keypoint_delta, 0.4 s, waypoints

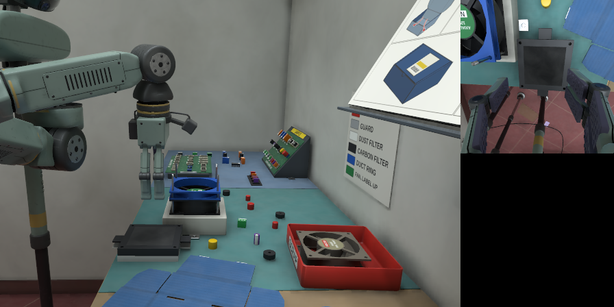R -149 222 720, 0 99 11, 7 11 -99, 78. Base. Camera 366, 1 21 98, 100 -3 0

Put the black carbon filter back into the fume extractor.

R493567493497495541501503458 B500500500
